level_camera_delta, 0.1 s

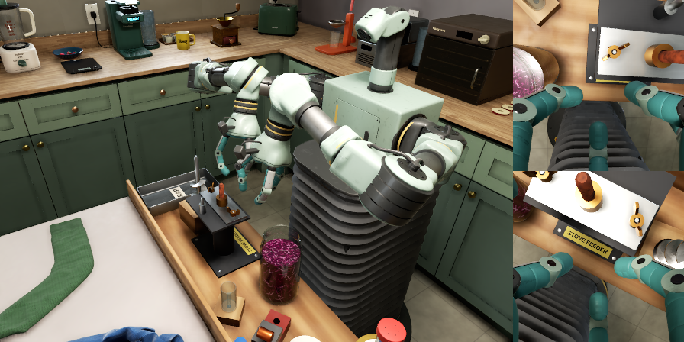R -45 525 823, -13 93 -34, -50 23 83, 40, tips 0 -34 147, 22 12 147, -22 13 147. L 9 509 709, -26 96 -5, -90 -22 39, 41, tips 0 35 147, 21 -12 147, -22 -13 147. Base. Camera 725, 1 54 84, 100 -1 0

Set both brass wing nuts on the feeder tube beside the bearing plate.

R475500492494480506488t500512500i496498500m504497500 L494501495496520506488t500488500i496502500m505503500 B500500500
